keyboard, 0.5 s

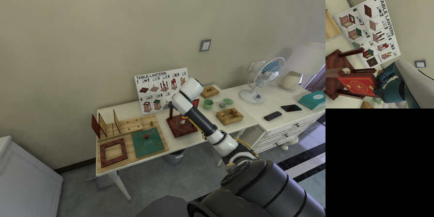R 151 474 555, 46 87 19, -36 -1 93, 0, tips 15 40 125, 24 54 125, 7 54 125, -10 40 63, -20 36 58. Base. Head -34 43. Camera 752, 0 69 73, 100 0 0

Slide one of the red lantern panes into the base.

> f66
